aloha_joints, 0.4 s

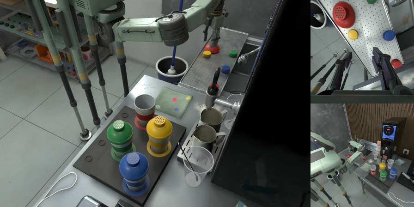R joints 8 109 -84 104 -70 91 27, 557 348 921, 0 0 -100, 94 -35 0, 56. Torso joints 613. Base. Camera 980 -653 1578, -42 54 -73, 79 61 0
[0.139, 1.895, -1.470, 1.812, -1.229, 1.591, 0.479, 0.46, 0.613, 0.000, 0.000, 0.000]

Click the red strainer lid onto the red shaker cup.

[-0.157, 1.871, -1.568, 1.580, -1.272, 1.567, 0.523, 0.46, 0.613, 0.000, 0.000, 0.000]
